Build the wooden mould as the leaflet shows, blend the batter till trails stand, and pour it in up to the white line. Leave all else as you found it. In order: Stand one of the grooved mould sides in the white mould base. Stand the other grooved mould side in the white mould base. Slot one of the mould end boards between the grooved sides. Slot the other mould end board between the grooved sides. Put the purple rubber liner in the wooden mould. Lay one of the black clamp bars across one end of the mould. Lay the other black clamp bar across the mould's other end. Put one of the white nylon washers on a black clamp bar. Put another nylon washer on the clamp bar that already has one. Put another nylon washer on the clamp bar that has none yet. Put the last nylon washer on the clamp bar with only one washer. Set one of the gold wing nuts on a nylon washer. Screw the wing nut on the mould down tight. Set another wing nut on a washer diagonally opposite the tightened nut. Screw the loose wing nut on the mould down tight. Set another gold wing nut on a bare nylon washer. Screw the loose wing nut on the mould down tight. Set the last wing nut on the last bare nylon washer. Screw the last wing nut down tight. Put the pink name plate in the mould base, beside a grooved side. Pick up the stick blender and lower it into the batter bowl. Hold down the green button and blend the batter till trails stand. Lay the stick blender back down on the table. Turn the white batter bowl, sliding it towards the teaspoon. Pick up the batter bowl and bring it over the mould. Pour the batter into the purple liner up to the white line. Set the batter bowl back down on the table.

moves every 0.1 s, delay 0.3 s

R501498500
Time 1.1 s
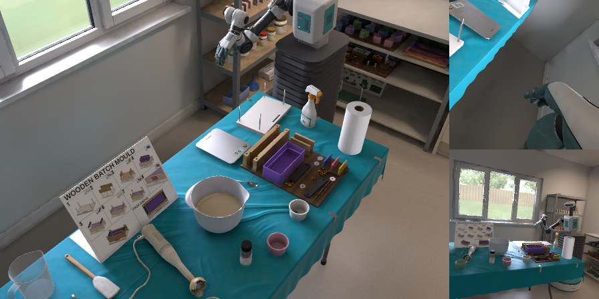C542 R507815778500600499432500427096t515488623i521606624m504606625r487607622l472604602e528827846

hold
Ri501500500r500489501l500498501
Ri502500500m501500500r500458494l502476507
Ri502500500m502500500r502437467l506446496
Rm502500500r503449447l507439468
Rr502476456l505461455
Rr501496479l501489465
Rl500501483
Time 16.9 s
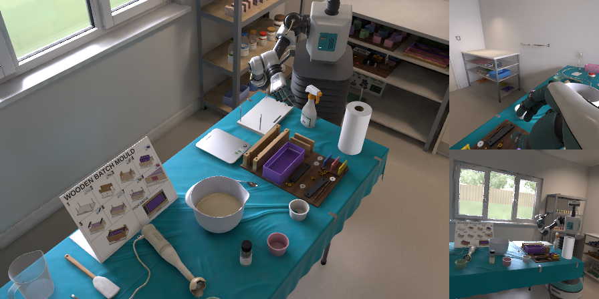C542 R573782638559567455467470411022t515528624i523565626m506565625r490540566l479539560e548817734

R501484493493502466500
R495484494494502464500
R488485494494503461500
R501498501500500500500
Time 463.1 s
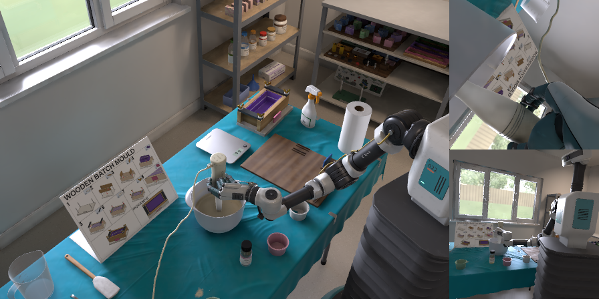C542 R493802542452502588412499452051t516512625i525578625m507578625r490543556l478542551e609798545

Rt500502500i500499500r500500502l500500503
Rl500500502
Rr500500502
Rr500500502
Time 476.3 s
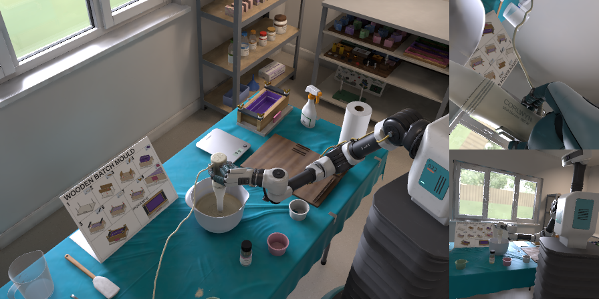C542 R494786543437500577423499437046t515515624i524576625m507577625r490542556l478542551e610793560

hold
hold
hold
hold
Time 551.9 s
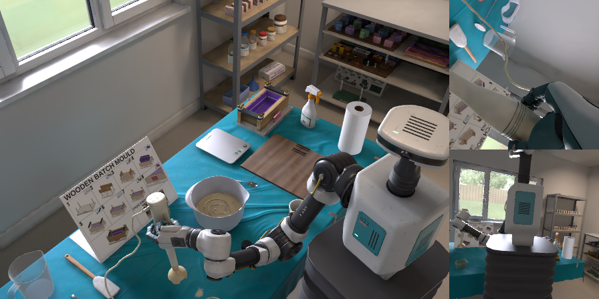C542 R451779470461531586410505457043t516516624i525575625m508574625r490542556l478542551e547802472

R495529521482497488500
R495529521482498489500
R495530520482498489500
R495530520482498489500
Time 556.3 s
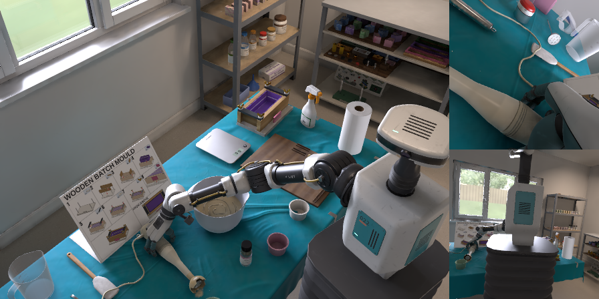C542 R441852504506600504423507437069t515505624i524589626m506589625r490541562l478540556e531776520

hold
Rr500499501l500499501
hold
Rr500499501
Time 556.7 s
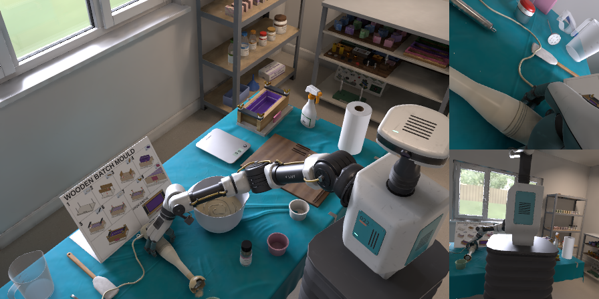C542 R441852504506600504423507437068t515505624i524588626m506589625r490541564l478540559e531776520

hold
Rl501500500
hold
hold
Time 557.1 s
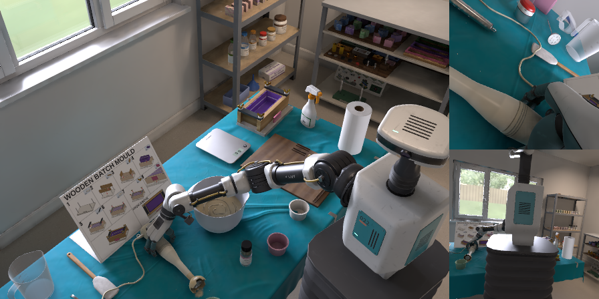C542 R441852504506600504423507437068t515505624i524588626m506589625r490540566l478539560e531776520

R501492499
R501486500
R501475500
R502469500
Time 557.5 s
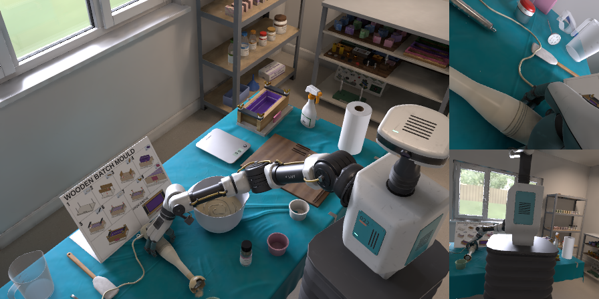C542 R441852504506600504423507437068t515505624i524588626m506589625r490540566l479539560e531776520

R501470499
R502479499
hold
R501495499
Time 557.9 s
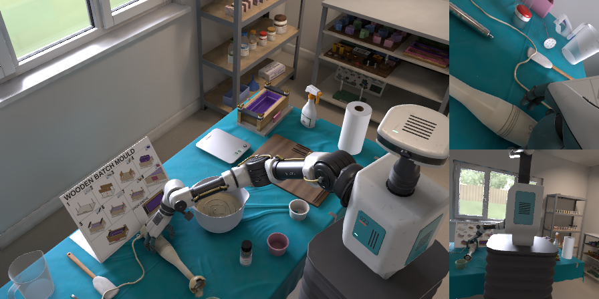C542 R441845504506600504423507437068t515505624i524588626m506589625r490540566l479539560e532771526

hold
hold
hold
Rt500499500i499501500
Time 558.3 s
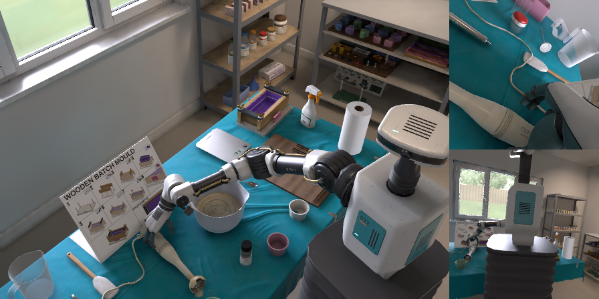C542 R441840504506600504423507437068t515505624i524588626m506589625r490540566l479539560e532768529

Rt500496501i499505501m500503501r500499505l500500501
Rt500490500i498511500m499509500r500501524l501498514
Rt500486499i498514499m498514500r497526550l499510538
Rt500487498i498509499m498514499r497561549l495542546
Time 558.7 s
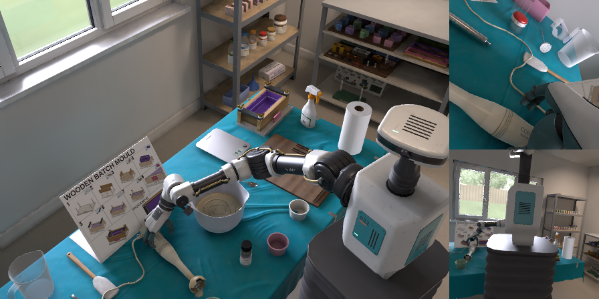C542 R441840504506600504423507437068t515505624i524589626m506589625r490540566l479539560e532768529

Ri499506499r498560529l491561529
Rr500542505l494551506
Rl499526494
Rr500507499l501509496
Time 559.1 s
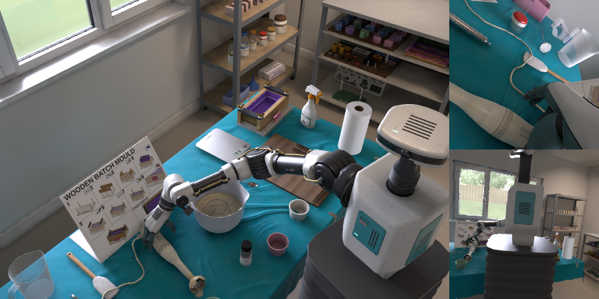C542 R441840504506600504423507437096t515492624i522603625m504602626r487563617l478549599e532768529

Rl500504498
Rl500502499
Rl500502499
hold
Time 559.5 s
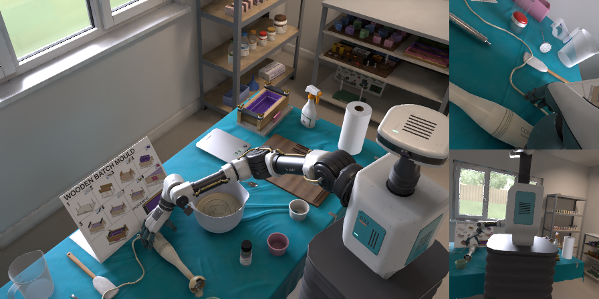C542 R441840504506600504423507437096t515488623i521604625m504606625r487605622l473600604e532768529

hold
Rl500501500
hold
hold
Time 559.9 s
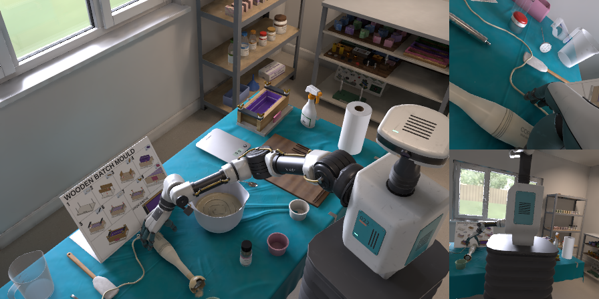C542 R441840504506600504423507437096t515488623i521604625m504606625r487607622l472603603e532768529

hold
hold
hold
hold
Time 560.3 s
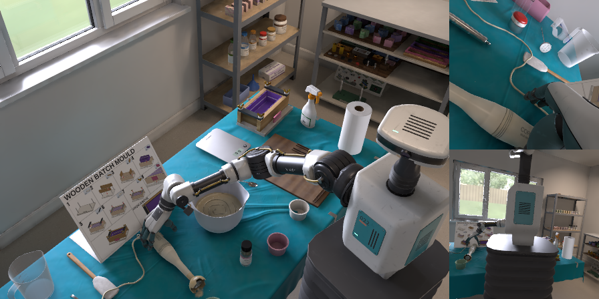C542 R441840504506600504423507437096t515488623i521604625m504606625r487607622l472603603e532768529

hold
hold
hold
hold
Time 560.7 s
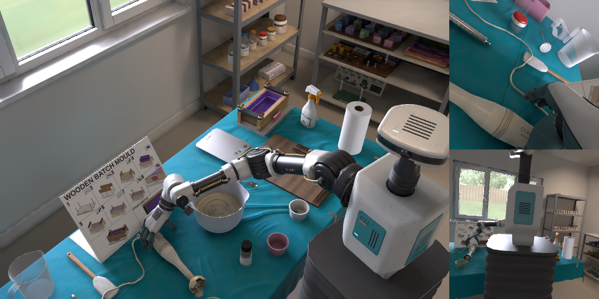C542 R441840504506600504423507437096t515488623i521604625m504606625r487607622l473603603e532768529

hold
hold
hold
hold
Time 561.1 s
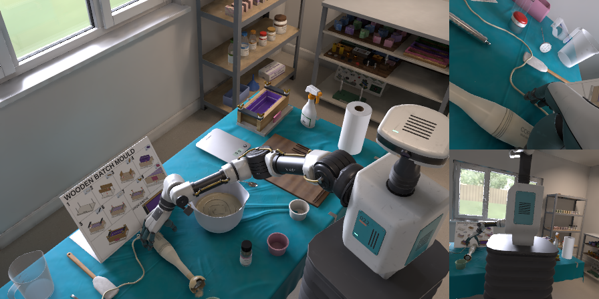C542 R441840504506600504423507437096t515488623i521604625m504606625r487607622l473603603e532768529

R502496497500502500500t500518501i500489500m500488500r500488500l500490505
R502493492500505500500
R503491484500510501500t500516501i500488500m500488500r500489500l500490504
R505490476499514501500t500514500i500489500m500488500r500489500l500489502
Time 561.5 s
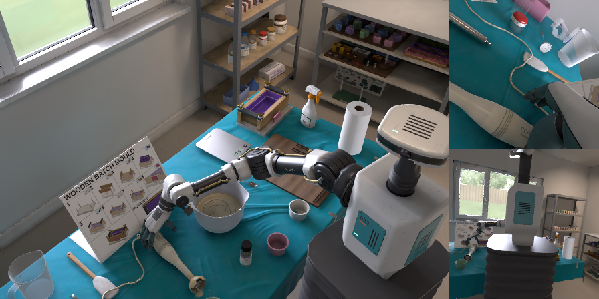C542 R441840504506600504423507437096t515488623i521604625m504606625r487607622l473603603e532768529

R506491469499518502500t500515500i500487500m500488500r500489500l500489501
R506492466499520502500t500514500i500488500m500488500r500489500l500486501
R506493465500521502500i500489500m500488500r500489500l500489500
R505492465500521502500t500501500i500495500m500489500r500488500l500495500
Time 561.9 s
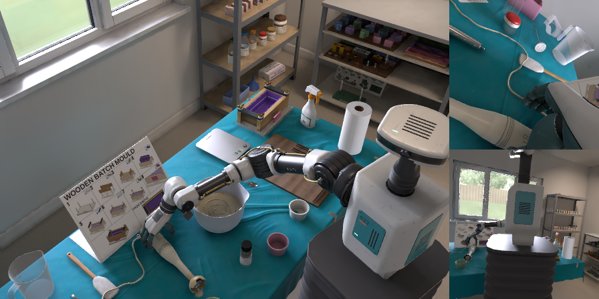C542 R442837499506600502416506446067t515508624i521589625m504591625r487592622l473589609e534768531

R505492465500521502500t500501500i500495500m500495500r500495500l500497500
R505492465500521502500t500498500i500499500m500501500r500495500
R505493465500521502500t500507499i500495499m500499500
R505493465500521502500t500502500i500498500m500497500
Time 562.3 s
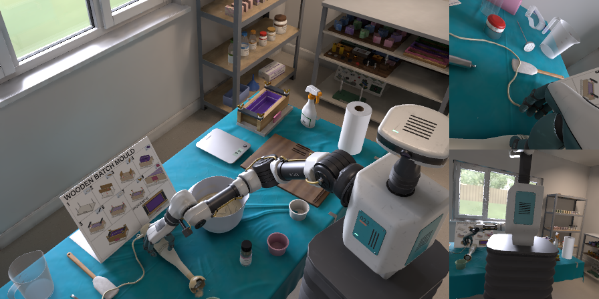C542 R444835486504600501404504471039t515521624i521575626m504575625r487577622l473575609e539777525

R505493465500521502500t500508498i500495499m500497499
R505492465501521502500t500498500i500501500m499500500
R505493466501521502500i500501500m500499500
R505493466501521502500m500500501
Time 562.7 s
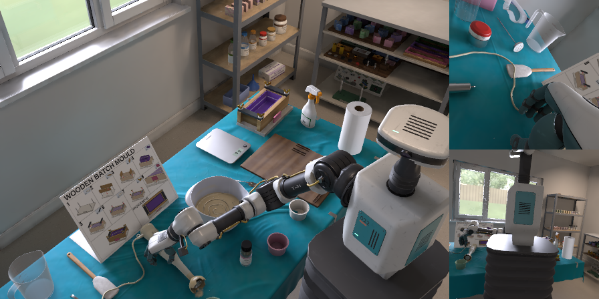C542 R445833473501600499400501499033t515524624i521571625m504573625r487572622l472574609e542791509

R506493466501520502500
R506492465501521501500
R506493466501521501500t500500501
R505493465501521501500
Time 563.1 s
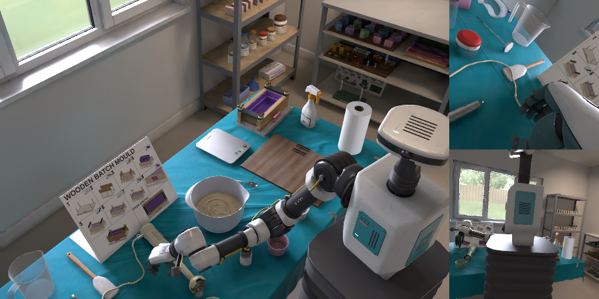C542 R447830459498600500404499527034t515523624i521571625m504571625r487572622l472574609e543799487

R505493466502520502500
R505492466502520502500
R506493467502520501500
R505493469501519501500
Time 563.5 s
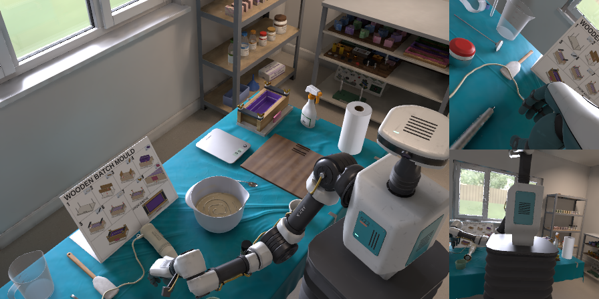C542 R449828446497600501415497553034t515522624i521571625m504572626r487572622l472574609e543799465

R504494476501514501500
R503495485501509501500
R503497493
R502497498500502500500
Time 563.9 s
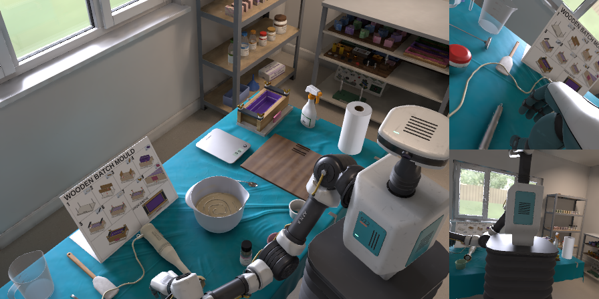C542 R450826433496600505433494574034t515522625i521571625m504572626r487572622l472574609e540794448

hold
hold
hold
hold
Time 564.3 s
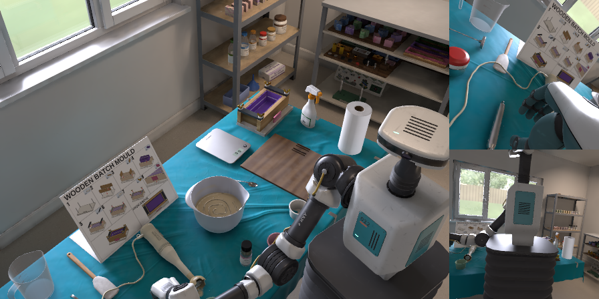C542 R451825429496600506439493579034t515522625i521571625m504572626r487572622l472574609e539791443

hold
R501499500
R501500500
hold
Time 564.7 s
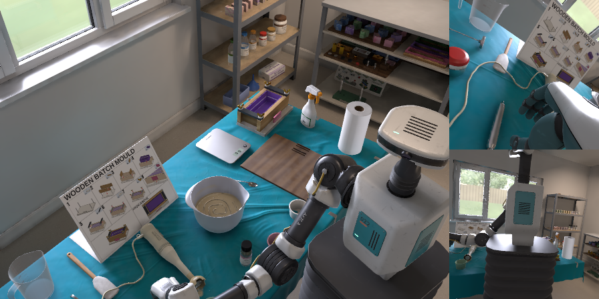C542 R451825429496600506439493579034t515522625i521571625m504572626r487572622l472574609e539791443

hold
hold
R501497500
R501492500e499494501
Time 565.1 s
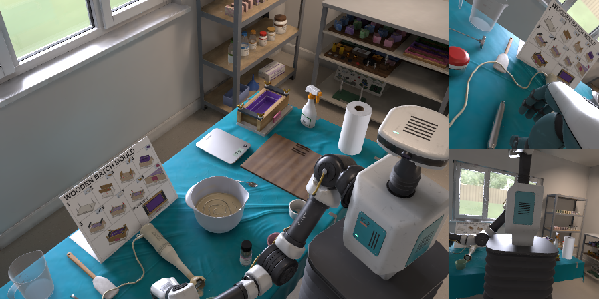C542 R451825429496600506439493579034t515522625i521571625m504572626r487572622l472574609e539791443

R501484499e499486501
R501477499e499478501
R502476499e500475501
R502482500e500480501
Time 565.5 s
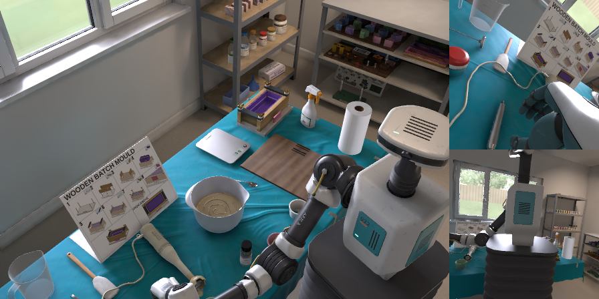C542 R451825429496600506439493579034t515522625i521571625m504572626r487572622l472574609e539791443

Re500489501
hold
hold
hold
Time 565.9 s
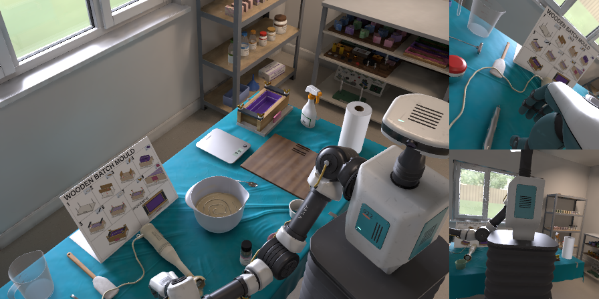C542 R451816429496600506439493579034t515522625i521571625m504572626r487572622l472574609e539782443

hold
hold
B497499497
B487498487
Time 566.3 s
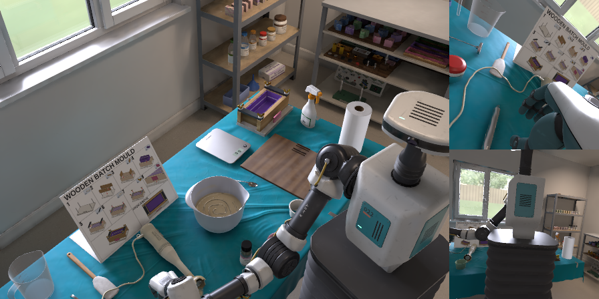C542 R451817429496600506439493579034t515522625i521571625m504572626r487572622l472574609e539782443

B473496473
B459494459
B449492449
B441492441
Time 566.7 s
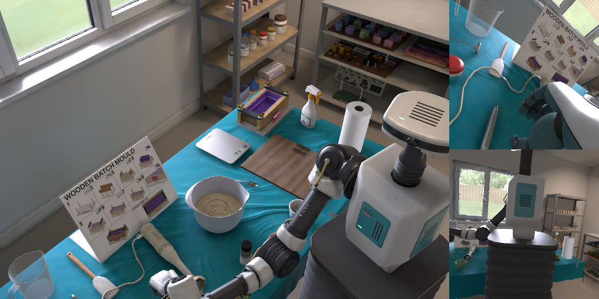C542 R451817432496600506440493580034t515522625i521571625m504572626r487572622l472574609e540782445

B437492437
B437492437
B442492441
B450493448
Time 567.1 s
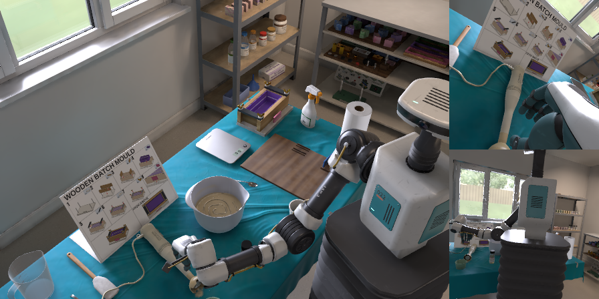C542 R467816469497600506452493587034t515522625i521571625m504572626r487572622l472574609e557782469

B459494458
B471496470
B486498485
hold
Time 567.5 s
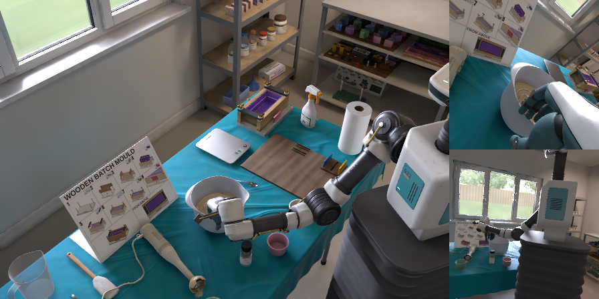C542 R493816508498600507468493594034t515522625i521571625m504572626r487572622l472574609e581782492

hold
hold
hold
hold
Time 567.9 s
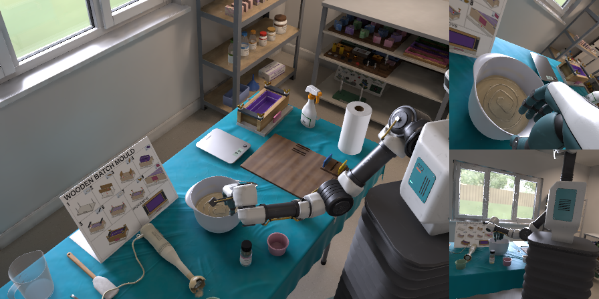C542 R503816520498600507473493596034t515522625i521571625m504572626r487572622l472574609e589781499

hold
hold
hold
hold
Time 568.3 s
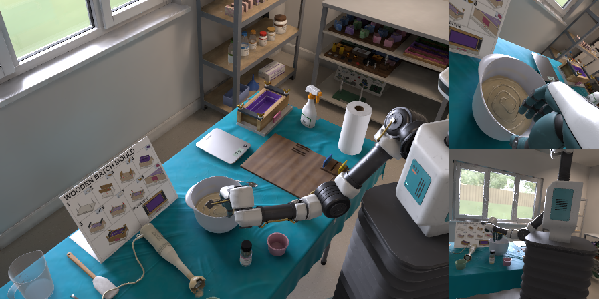C542 R502816519498600507473493596034t515522625i521571625m504572626r487572622l472574609e589782499

hold
R494497495
R488495491500499501500
R489495491
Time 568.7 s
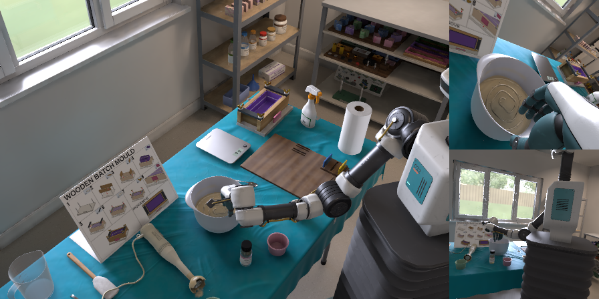C542 R502816519498600507473493596034t515522625i521571625m504572626r487572622l472574609e589782499

hold
R501498499500500500500
hold
hold
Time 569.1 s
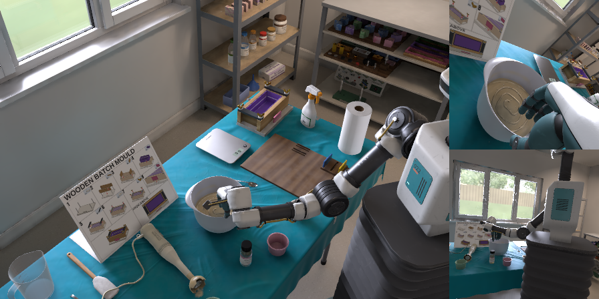C542 R498816517498600507472493596034t515522625i521571625m504572626r487572622l472574609e586779498

hold
hold
R502501499
R503504499
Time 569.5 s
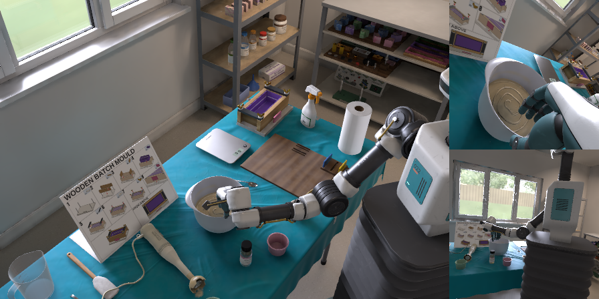C542 R498816517498600507472493596034t515522625i521571625m504572626r487572622l472574609e586779498

R505510499500501500500
R506514500
R505518500
R503519500
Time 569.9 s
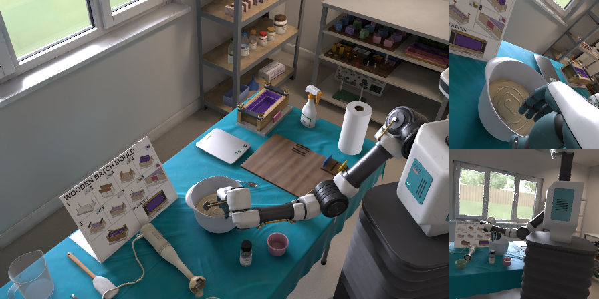C542 R499817517498600507472493596034t515522625i521571625m504572626r487572622l472574609e587779498

R501518500
R501516499
R501511499
R501507499
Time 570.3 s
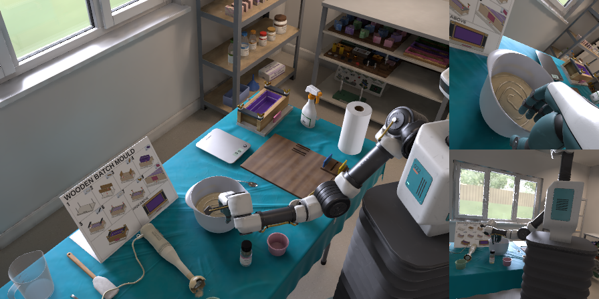C542 R500822517498600507473493596034t515522625i521571625m504572626r487572622l472574609e588781498

hold
hold
hold
Rt500506500i500496501m500494500r500494500l500495500
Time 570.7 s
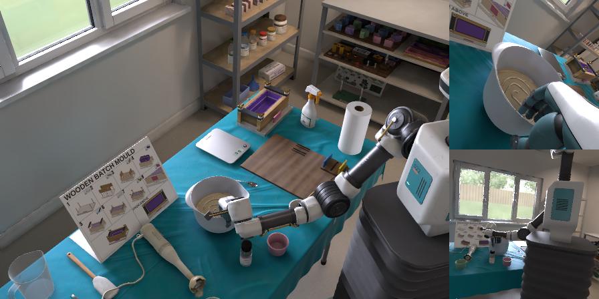C542 R500829517498600507473493596034t515522625i521571625m504572626r487572622l472574609e588781498

hold
Rt500506500i500495500m500494500r500494500l500495500
Rt500505500i500493500m500494500r500494500l500495500
Rt500505500i500493500m500494500r500494500l500495500
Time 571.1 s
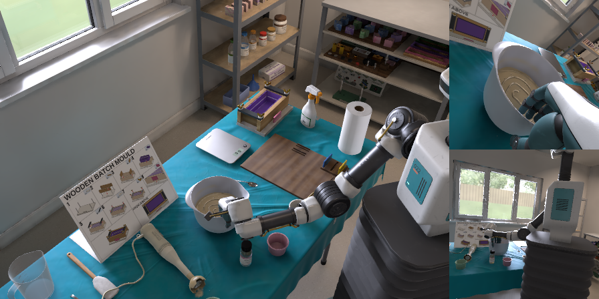C542 R500829517498600507473493596032t515523625i521571625m504571626r487571622l472573609e588781498

Rt500505500i500494500m500494500r500494500l500495500
Rt500505499i500493499m500494499r500494499l500494500
Rt499505500i500493500m500494500r500494499l500494500
Rt499505500i500494500m500494500r500499499l501500500
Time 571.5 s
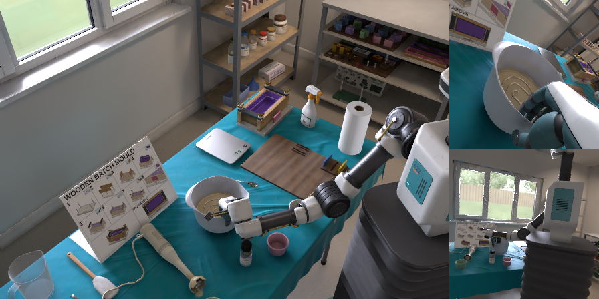C542 R500829517498600507473493596017t515531625i521563626m504562626r487563622l472566609e588781498

Ri500494500m500495500
Rt500505499i500498499m500495499l500501499
Rt500505500m500499499
Rt502513495i499490496m501495497r501499500
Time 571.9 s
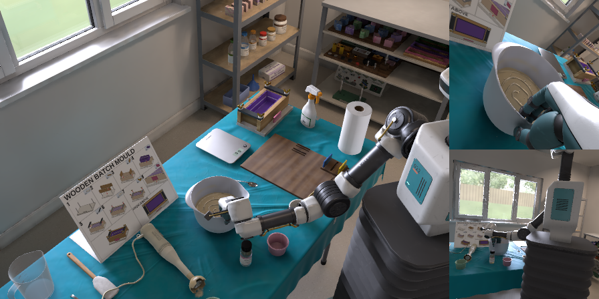C542 R500829518498600507473493596004t515537625i521556626m504555626r487558622l472561610e588781499

R502499498t503526488i498482493m501491495r501497499l500499500
Rt505534480i498476489m501487493r501495498
Rt505533481l500498500
hold
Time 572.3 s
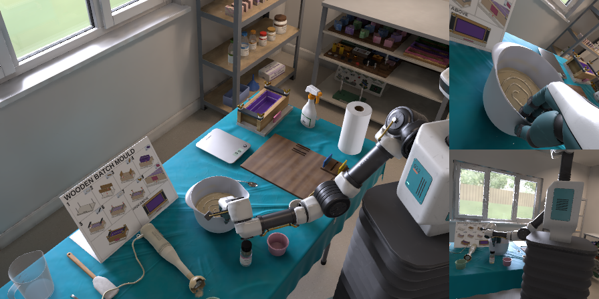C542 R500829517498600507473493596000t515540625i521555626m504555626r487559621l472562609e588781499

Rr500497499l500498500
hold
hold
R503498499500499500500
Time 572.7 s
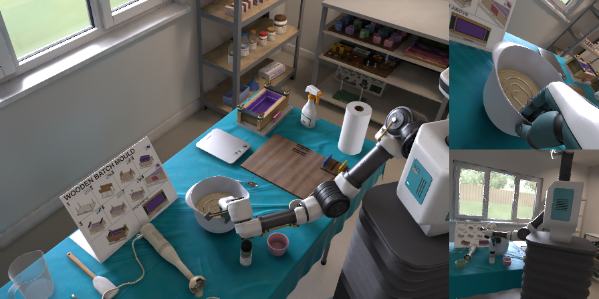C542 R500830517498600507473493596000t515542624i520554626m504553625r488558621l473561609e588781498

R505498500500498500500
R508498501500496500500
R512498503500493500500
R516498506500490500500
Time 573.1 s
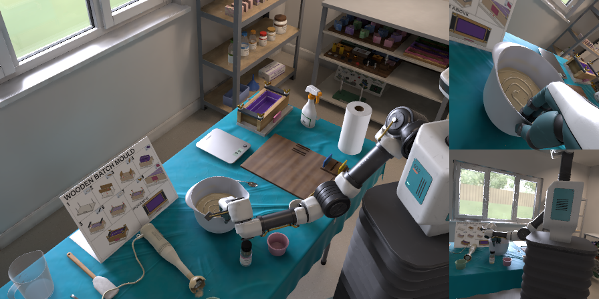C542 R500829517498600507472493596000t515542624i520554626m504553625r488558621l473561609e588781498

R519499508500487500500
R521499511500485500500m500490495l500498500
R521499513500484500500
R521499516501484500500t504534481i499480490
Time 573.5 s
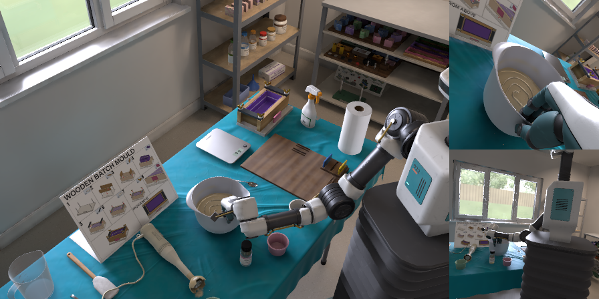C542 R503829518497600506464493593000t516541624i520553626m504553625r488557621l473560609e594785500

R520498517501484500500
R519498518501484500500
R517499518501483500500i499482491m501492496r500499500l499498500
R515499519501483500500
